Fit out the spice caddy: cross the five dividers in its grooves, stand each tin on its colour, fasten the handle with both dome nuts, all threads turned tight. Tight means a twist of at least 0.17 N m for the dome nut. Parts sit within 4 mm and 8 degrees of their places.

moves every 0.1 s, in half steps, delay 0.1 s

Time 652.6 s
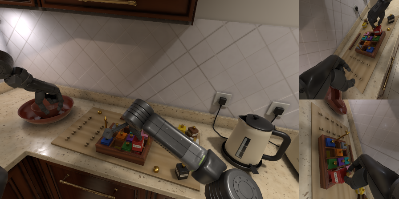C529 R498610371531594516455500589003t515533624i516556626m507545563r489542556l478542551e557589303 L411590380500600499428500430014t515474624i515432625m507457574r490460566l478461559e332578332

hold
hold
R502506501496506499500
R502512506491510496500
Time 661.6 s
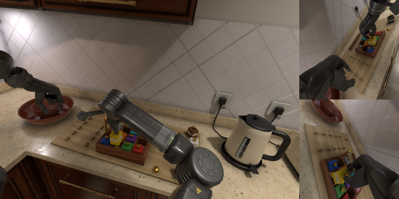C529 R474610378516599506466500594002t516534624i517557626m506545562r490543556l478542551e540587317 L411590380500600499428500430014t515474624i515432625m507457574r490460566l478461559e332578332

R504500499499500502500
R508506500496502509500
R513512503496502516500
R514514505495502520500
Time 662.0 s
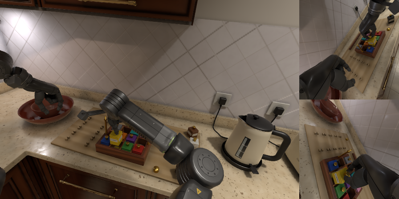C529 R474611378513599504467501594002t516534624i517557626m506545562r490543556l478542551e542589316 L411590380500600499428500430014t515474624i515432625m507457574r490460566l478461559e332578332

R511514503494502516500
R506514500496502509500
R506510498499500504500
R506506500
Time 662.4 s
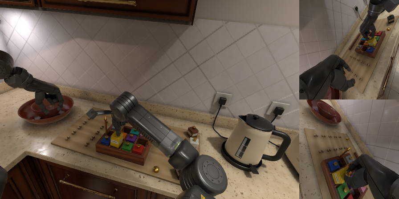C529 R476614379503600501468501595002t516534624i517557626m506545562r490543556l478542551e544593315 L411590380500600499428500430014t515474624i515432625m507457574r490460566l478461559e332578332

R506504498501500498500
R501508496504500493500
R494510493506500490500
R490510492507500488500
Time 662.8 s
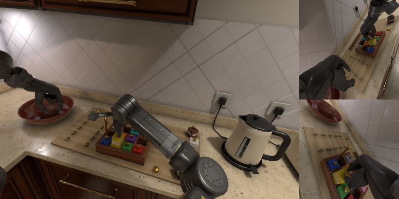C529 R476616379506600502468500595002t516534624i517557626m506545562r490543556l478542551e544594315 L411590380500600499428500430014t515474624i515432625m507457574r490460566l478461559e332578332

R492506492506500490500
R497502495
hold
hold
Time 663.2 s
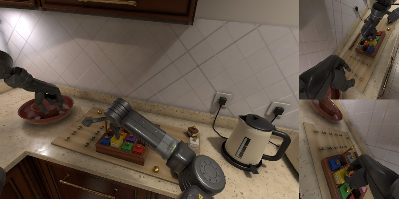C529 R475618379511599505468499595002t516534624i517557626m506545562r490543556l478542551e543593315 L411590380500600499428500430014t515474624i515432625m507457574r490460566l478461559e332578332

hold
R501514496
R501530496
R501536498
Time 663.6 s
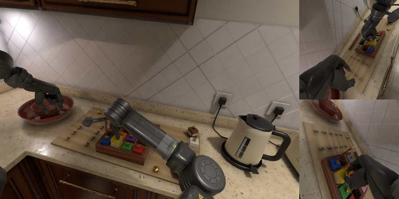C529 R475620379511599505467499595002t516534624i517557626m506545562r490543556l478542551e543595315 L411590380500600499428500430014t515474624i515432625m507457574r490460566l478461559e332578332

R501526498
R501512498
R501502498
hold
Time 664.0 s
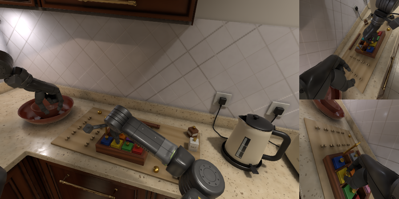C529 R475624379511599505467499595002t516534624i517557625m506545562r490543556l478542551e544597315 L411590380500600499428500430014t515474624i515432625m507457574r490460566l478461559e332578332

hold
Rt501510497i501490497
R501498498t500504499i500497499
R501496498t500499500i500501500
R503492497t500499500i500501500
R503474497t500498500i500502500
R507456502t500498500i500502500
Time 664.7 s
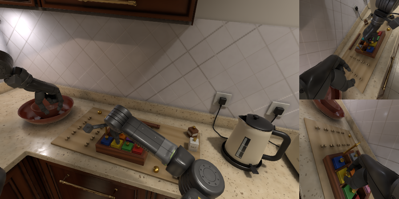C529 R475624379511599505468499595005t516532624i516559626m506545562r490543556l478542551e544597315 L411590380500600499428500430014t515474624i515432625m507457574r490460566l478461559e332578332

R532452520502506499500t500494500i499507500m500500502r500499501l500499501e502468499
R562462540499512498500t500494500i499508500r500499502l500500503
R585476556499518498500t499496500i499506500m500500505r500498506l500499504
R591488563499518498500m500499508r500499504l501498506
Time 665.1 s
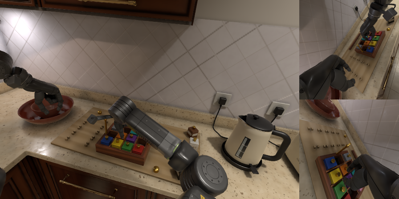C529 R483615384512599504473499596014t516526624i516566626m506545564r490542557l478542553e545592314 L411590380500600499428500430014t515474624i515432625m507457574r490460566l478461559e332578332

R597498563501520498500r501497504l501498503
R598500559501520498500m500500504r501498503l501500502
R602498556501520498500m500500502r500499503l500500502
R602498550501520498500m500500502l500500502
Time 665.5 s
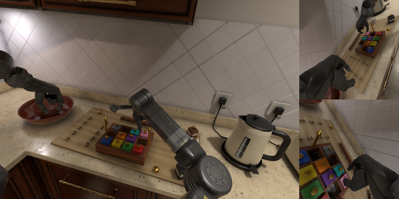C529 R502615397514599502486500599015t515526624i515568626m506544571r491539563l478540557e546591313 L411590380500600499428500430014t515474624i515432625m507457574r490460566l478461559e332578332

R607498544501520498500e505490495
R612498539501520498500m500500502r500501502e505486495
R614496532501520498500l501499501
R612498524501520498500
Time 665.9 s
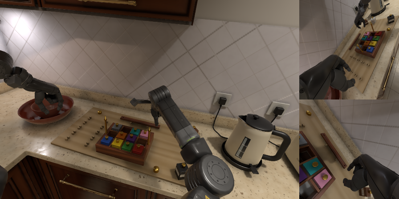C529 R524615407515599500500500600015t515526624i515568626m507544574r490540565l478540559e546589313 L411590380500600499428500430014t515474624i515432625m507457574r490460566l478461559e332578332

R614498518501520498500
R615498513501520498500
R616498509501520498500
R615498505499520498500
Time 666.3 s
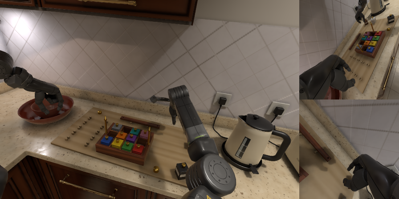C529 R547615411516599498514500599015t515526624i515568626m507544574r490540566l479539560e546588313 L411590380500600499428500430014t515474624i515432625m507457574r490460566l478461559e332578332

R615502503499520498500
R604510502501518498500
R570526500
R533534500501504498500
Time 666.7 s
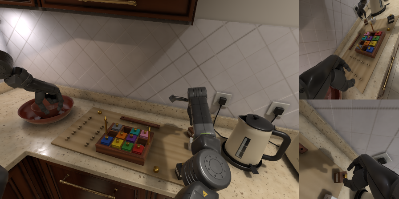C529 R569617412516599495527500596015t515526624i515568626m507544574r490540566l479539560e542586315 L411590380500600499428500430014t515474624i515432625m507457574r490460566l478461559e332578332

R508526500
hold
hold
R499498496
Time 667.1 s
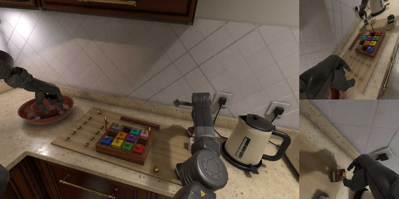C529 R572621412517598495528500596015t515526624i515568626m507544574r490540566l479539560e543588315 L411590380500600499428500430014t515474624i515432625m507457574r490460566l478461559e332578332

hold
hold
R499512498t500505500i500494500
R498526499
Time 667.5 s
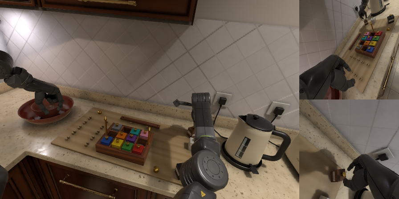C529 R571622412517598496528500596015t515526624i515568626m507544574r490540566l479539560e543588315 L411590380500600499428500430014t515474624i515432625m507457574r490460566l478461559e332578332

R498528499t500505500i500493500
R499516498t500504500i501493500
R501506496t500504500i501493500
Rt500504500i501493500
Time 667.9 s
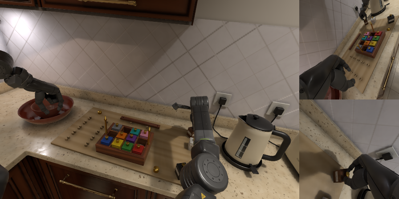C529 R571626412517598496528499596005t515531624i516560626m507544574r490540566l479539560e544591315 L411590380500600499428500430014t515474624i515432625m507457574r490460566l478461559e332578332

Rt500501500
Rt500506498i501491496m500500499r500500499l500500499
Rt501511496i502486494m500500497r500500497l500500497
R501500496t501515495i503483493l501500497
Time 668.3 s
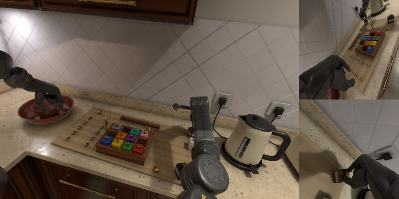C529 R571626412517598496528499596003t515532625i516557626m507544574r490540565l479539559e544591315 L411590380500600499428500430014t515474624i515432625m507457574r490460566l478461559e332578332

R499480496i503485494m500500497r500500497
R494458493m500500497r500500497l501501497
R471440485500492500500m500500497e516472490
R447436472500484500500t502514496m500500497r500500497
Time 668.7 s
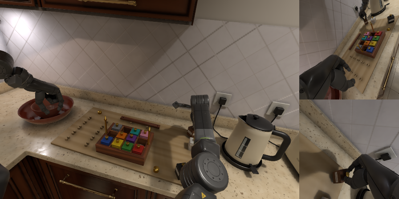C529 R570621412517598496527499596002t515533624i517556626m507544570r490540561l479540555e545588314 L411590380500600499428500430014t515474624i515432625m507457574r490460566l478461559e332578332

R423446460500478500500m500500497r500500497l500500498
R411456453501474502500
R403466453499472502500m500500497r500501498l500500498
R400468458498470501500
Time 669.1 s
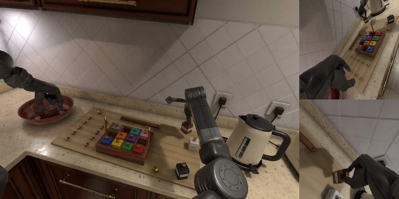C529 R555612405518598499512499599002t515533624i517556626m507544566r490540559l479540553e554588306 L411590380500600499428500430014t515474624i515432625m507457574r490460566l478461559e332578332

R397470463498470501500
R396472467499470502500t503515495m500501498r499501499l500501499e503494495
R394476474499468502500e493490506
R392478481501468502500
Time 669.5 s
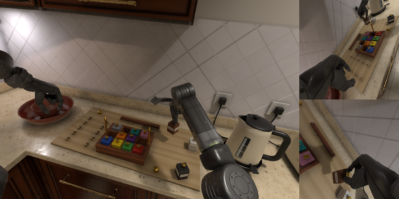C529 R534606398518598502491500600002t515533624i517556626m507545564r490541557l479541552e555587305 L411590380500600499428500430014t515474624i515432625m507457574r490460566l478461559e332578332

R392484489500468500500r500501499l500501499
R391484495500470500500
R391488504498470501500
R390490508501470502500
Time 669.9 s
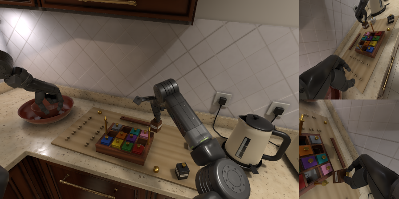C529 R512603397517598506470500595002t516533624i517556626m507545563r490542556l478542551e548586311 L411590380500600499428500430014t515474624i515432625m507457574r490460566l478461559e332578332

R392494514501470502500e446492537
R396498515501470502500e443492536
R403508517500472500500
R415520514501476502500
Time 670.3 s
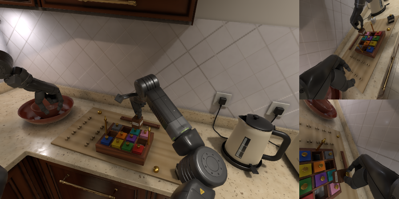C529 R490603400515598509450500587002t516533624i517556626m507545563r490542556l478542551e537585318 L411590380500600499428500430014t515474624i515432625m507457574r490460566l478461559e332578332

R446530508501484502500
R478534502
R499522498
R503508497
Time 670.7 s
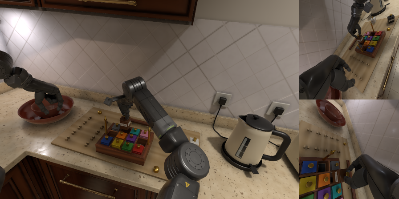C529 R480609402514599510442500582002t516533624i517556626m507545563r490542556l478542551e533589320 L411590380500600499428500430014t515474624i515432625m507457574r490460566l478461559e332578332

hold
hold
hold
R505502497507500504500
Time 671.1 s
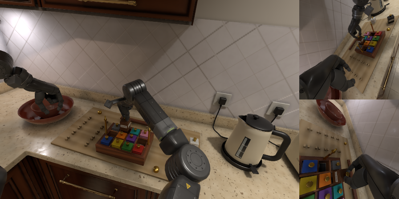C529 R480610402514599510442500582002t516533624i517556626m507545563r490542556l478542551e534589320 L411590380500600499428500430014t515474624i515432625m507457574r490460566l478461559e332578332

R511508495513500509500
R513514495513500511500
R511514495513498509500
R507512494508498506500
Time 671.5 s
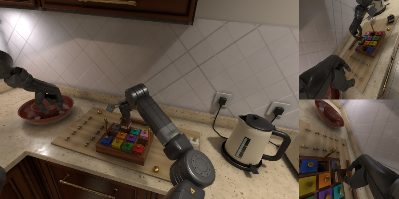C529 R482612402509598517443491581002t516533624i517556626m507545563r490542556l478542551e539594317 L411590380500600499428500430014t515474624i515432625m507457574r490460566l478461559e332578332

R504510493
R501508496498500499500
R500510500493500496500t503515495i501486495r500501499
R497512505488500495500
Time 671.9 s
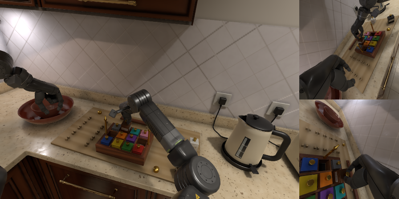C529 R482615402508598518442490581002t516533624i517556626m507545563r490542556l478542551e540596317 L411590380500600499428500430014t515474624i515432625m507457574r490460566l478461559e332578332

R494512508486500493500
R497506505490500494500
hold
hold
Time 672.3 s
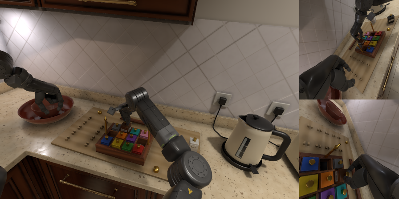C529 R481617403511599511442498581002t517533624i516557626m507545563r490543556l478542551e536594319 L411590380500600499428500430014t515474624i515432625m507457574r490460566l478461559e332578332

hold
hold
R499514498
R499530498
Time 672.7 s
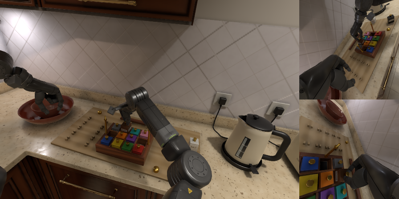C529 R481618403511599511442497581002t517533624i516557626m507545563r490543556l478542551e536595319 L411590380500600499428500430014t515474624i515432625m507457574r490460566l478461559e332578332

R501536498
R503526497
R501514498e502502499
Rt501514496
